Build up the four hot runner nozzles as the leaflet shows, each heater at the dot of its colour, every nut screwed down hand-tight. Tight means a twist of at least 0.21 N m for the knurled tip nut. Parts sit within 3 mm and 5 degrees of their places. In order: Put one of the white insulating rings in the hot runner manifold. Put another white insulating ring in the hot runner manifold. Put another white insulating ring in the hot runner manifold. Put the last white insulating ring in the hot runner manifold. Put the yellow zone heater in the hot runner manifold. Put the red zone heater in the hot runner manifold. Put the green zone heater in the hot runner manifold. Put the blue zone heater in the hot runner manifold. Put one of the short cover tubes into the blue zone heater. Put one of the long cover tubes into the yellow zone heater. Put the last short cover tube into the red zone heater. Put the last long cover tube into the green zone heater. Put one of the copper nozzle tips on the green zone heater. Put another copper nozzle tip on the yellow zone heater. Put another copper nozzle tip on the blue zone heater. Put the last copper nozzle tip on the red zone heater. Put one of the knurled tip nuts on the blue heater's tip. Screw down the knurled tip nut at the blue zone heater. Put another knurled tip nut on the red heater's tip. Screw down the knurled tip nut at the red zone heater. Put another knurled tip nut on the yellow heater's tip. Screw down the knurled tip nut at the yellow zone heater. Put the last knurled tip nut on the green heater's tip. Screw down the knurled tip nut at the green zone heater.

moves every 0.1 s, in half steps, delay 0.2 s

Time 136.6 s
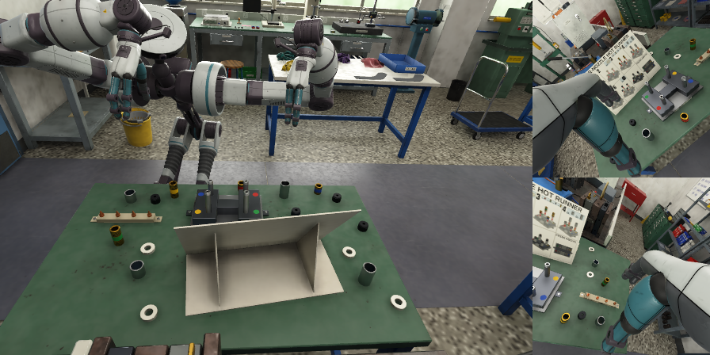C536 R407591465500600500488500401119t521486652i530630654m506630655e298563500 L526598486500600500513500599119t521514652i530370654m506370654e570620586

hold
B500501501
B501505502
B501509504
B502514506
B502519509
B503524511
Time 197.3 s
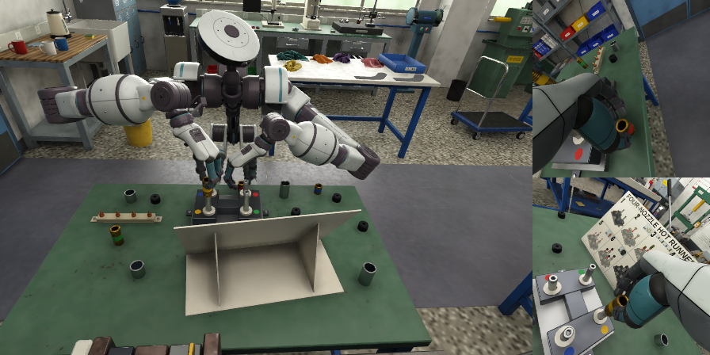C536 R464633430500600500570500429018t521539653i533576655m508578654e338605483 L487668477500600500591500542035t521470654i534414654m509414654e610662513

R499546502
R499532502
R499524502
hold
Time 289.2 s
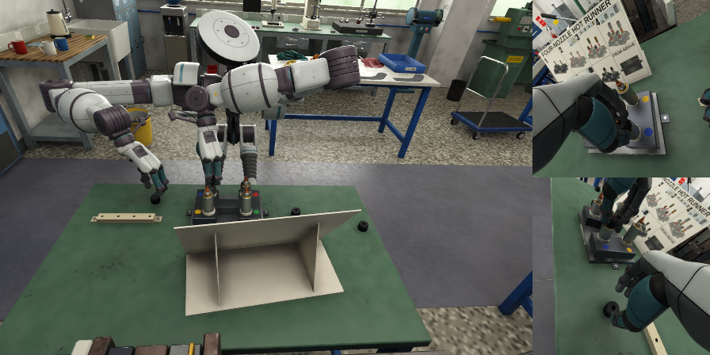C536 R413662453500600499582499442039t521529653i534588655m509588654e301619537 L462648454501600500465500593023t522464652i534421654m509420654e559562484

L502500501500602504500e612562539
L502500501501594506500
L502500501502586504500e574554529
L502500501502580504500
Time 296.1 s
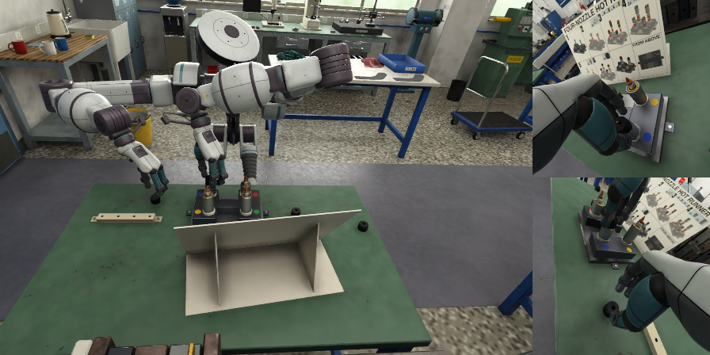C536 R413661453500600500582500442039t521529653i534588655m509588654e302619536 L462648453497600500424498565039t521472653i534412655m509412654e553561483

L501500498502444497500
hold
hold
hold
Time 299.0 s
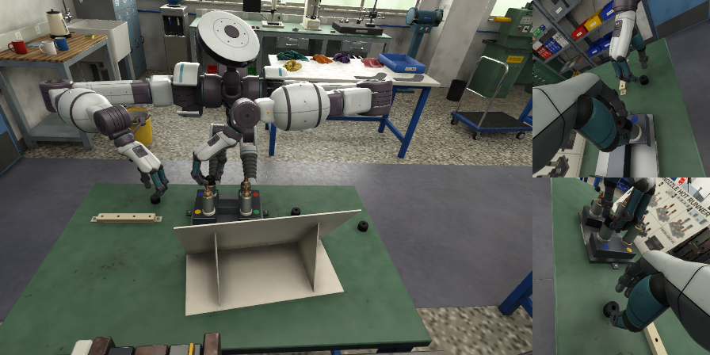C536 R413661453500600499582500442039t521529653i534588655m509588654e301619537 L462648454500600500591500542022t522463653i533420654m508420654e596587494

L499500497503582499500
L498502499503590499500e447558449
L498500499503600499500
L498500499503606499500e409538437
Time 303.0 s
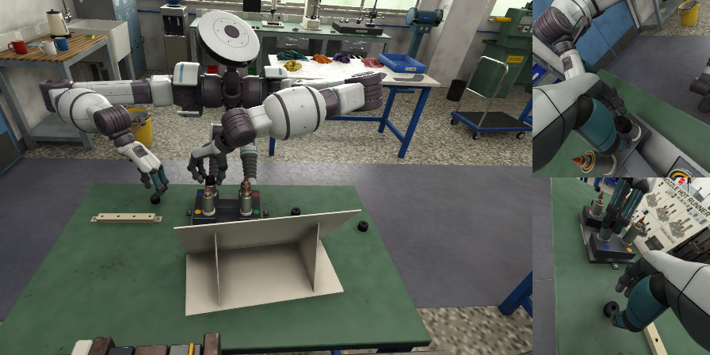C536 R413662453500600499582500442039t521529653i534588655m509588654e301619537 L462648453501600501597499475039t521472653i534412654m509412654e584579488

L502498501498436503500
L502498501496440502500e482416548
L502500501497444501500e485442533
L501500503498450499500e494472517
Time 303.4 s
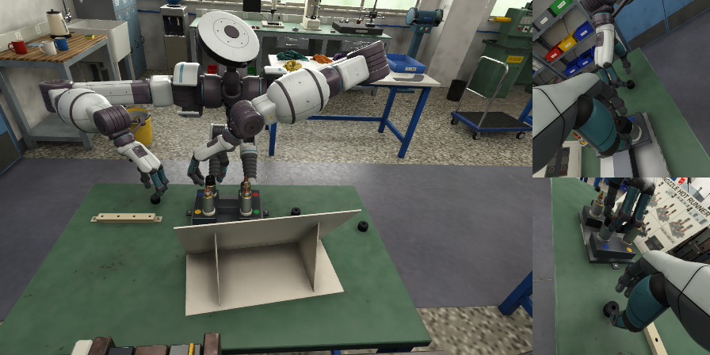C536 R413662453500600500582500442039t521529653i534588655m509588654e301619537 L462648453499600501596500526039t521472653i534412654m509412654e586561501

L502502501498452499500e498490508
L500500500497452501500e496494502
L499500502497448501500e492496498
L497498501498440499500e492510483
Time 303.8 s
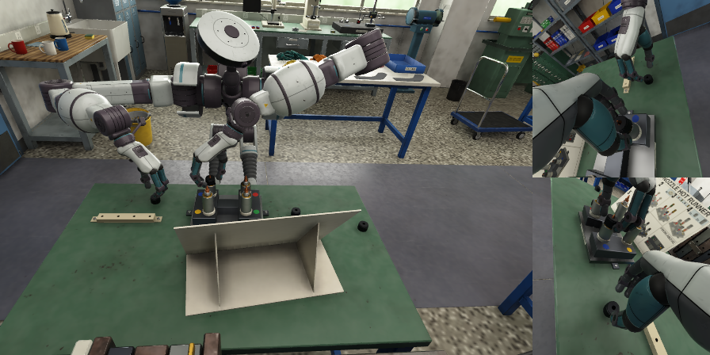C536 R413662453500600500582500442039t521529653i534588655m509588654e301619537 L462648454500600501581500559039t521472653i534412654m509412654e584553505

L497500501498434499500e491530469
L498500499498428499500e484544453
L500502500498416499500e463542442
L499500502498406499500e432522439
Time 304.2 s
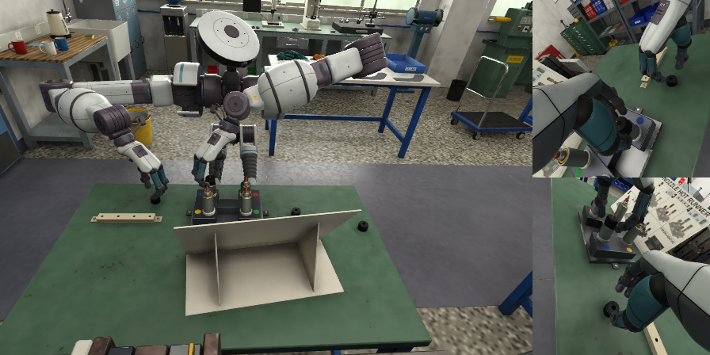C536 R413662453500600499582500442039t521529653i534588655m509588654e301619537 L462648454499600501549500587039t521472653i534412654m509412654e583556502

L496500502499398497500e411522431
L496500500500396496500
L496504500500392496500
L498500499500390496500e377476464
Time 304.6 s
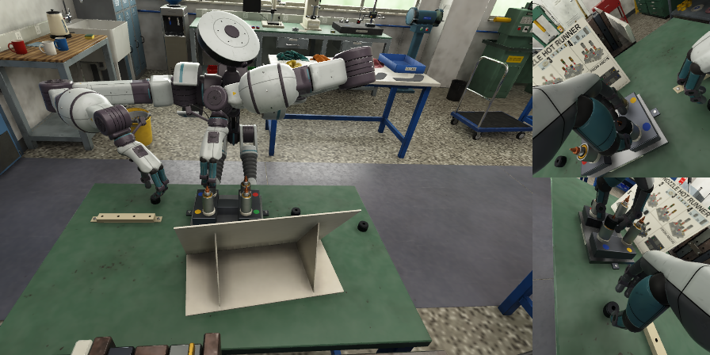C536 R413661453500600499582500442039t521529653i534588655m509588654e302619536 L462648454497600500484499599039t521472653i534412654m509412654e573562490

L497500501500390496500
L500500500500392496500e398492475
L500500500503404495500
L500500500502424497500e443502486
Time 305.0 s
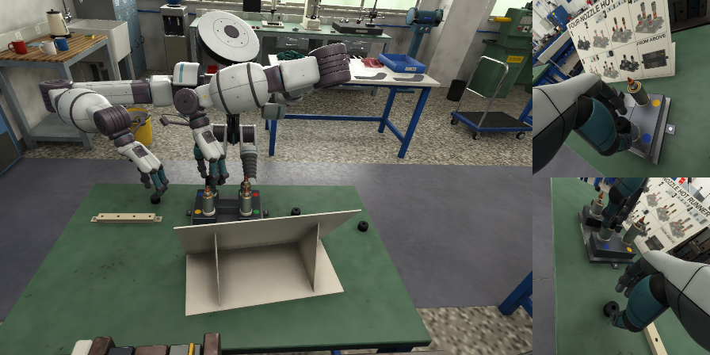C536 R413662453500600500582500442039t521529653i534588655m509588654e302619536 L462648453497600499420498560039t521472653i534412654m509412654e551561482

L500500500502456497500
L500500500502482497500
hold
hold
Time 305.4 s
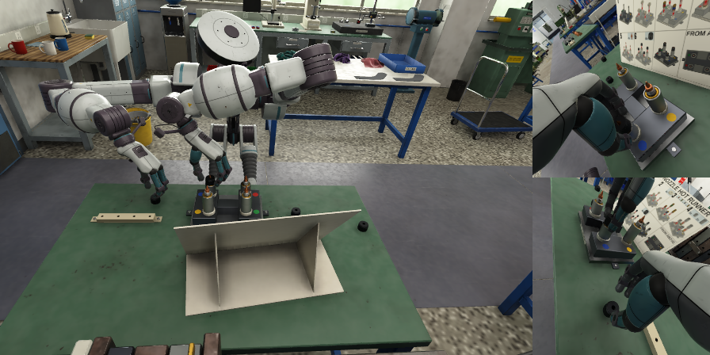C536 R413662453500600500582500442039t521529653i534588655m509588654e302619537 L462648453499600499402499519039t521472653i534412654m509412654e540561479

L500500500500502500500t500499500i500501500m500501500
Lt500495500i500504500m500505500
L500500500500502500500t500492500i500508500m500508500
Lt500490500i500510500m500510500
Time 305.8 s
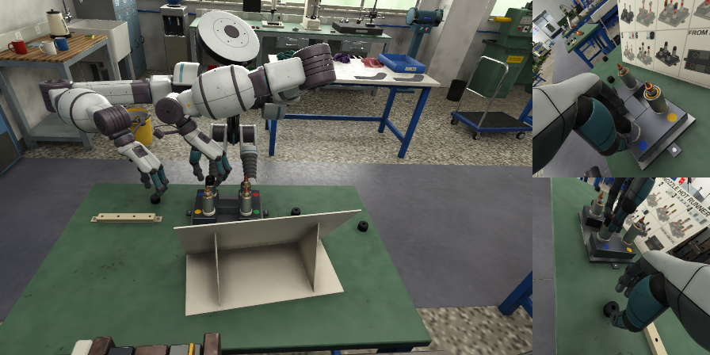C536 R413662453500600500582500442039t521529653i534588655m509588654e301619537 L462648453499600500402499519038t521471653i534413654m509413654e539561479

L500500500500502500500t500499500i500501500m500501500
L499500502500506500500t501494498i499501499m500503498
L499502502500528500500t501484495i499505497m500507496
L501500503500554500500t502478494i499510497m500510496e529494511
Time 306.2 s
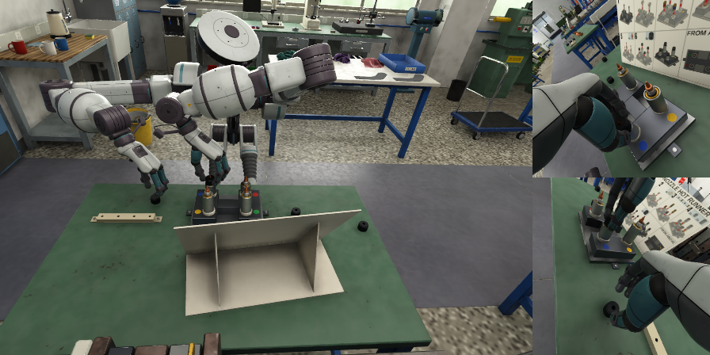C536 R413662453500600499582500442039t521529653i534588655m509588654e301619537 L462648453499600500402499520026t521466653i534419655m509419655e539561479

L502500504500582500500t501481494
L503500502500600500500t501480494i499511497m499511496e579500520
L503500502500610500500i498511497m499512496
L503500502499612502500e615518531
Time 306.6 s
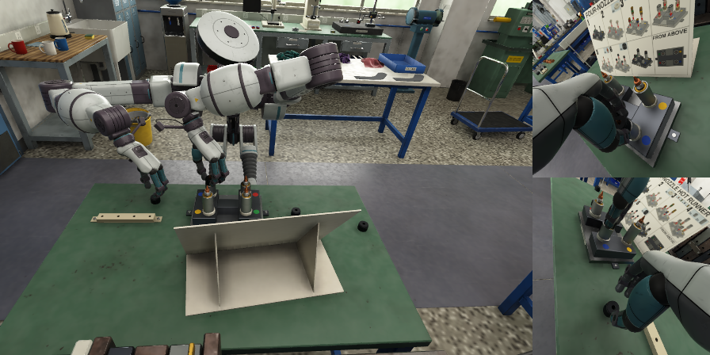C536 R413662453500600499582499442039t521529653i534588655m509588654e301619537 L461648454500600500419500559022t522462652i534420654m509419654e545560481

L503500502501612503500m500511496
L503500502501612503500e633546540
L503500499501608503500
L502500501501602503500e612560539
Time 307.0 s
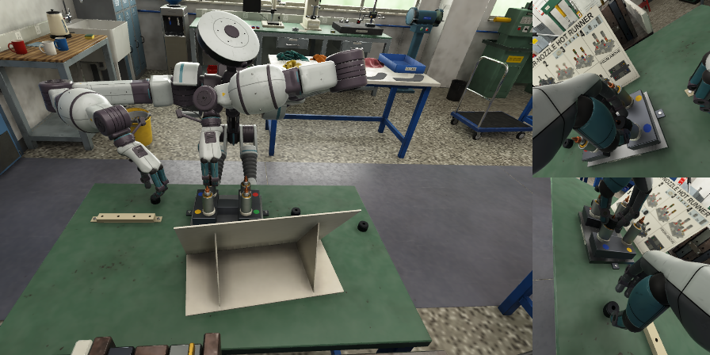C536 R413662453500600499582499442039t521529653i534588655m509588654e301619537 L462648454501600500485500599022t522462652i534420654m508420654e566564486

L503500499500592504500
L503500499501584506500e571552530
L501500498502578504500
L500500500502576504500
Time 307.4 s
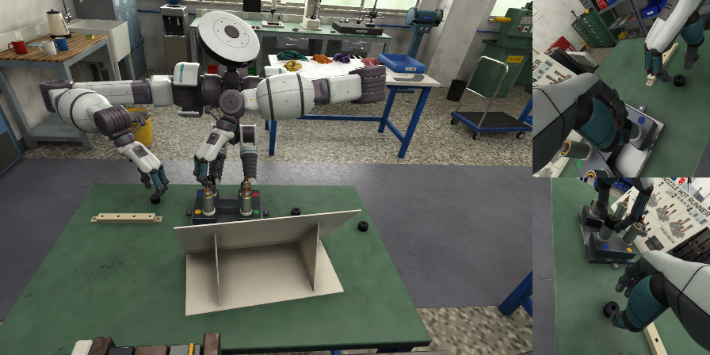C536 R413662453500600499582500442039t521529653i534588655m509588654e301619537 L462648454501600499551500586022t522463652i534420654m509420654e587575493

L500500500502574504500
L501500498503572502500e512552491
L498500499502572501500
L498500499502574501500
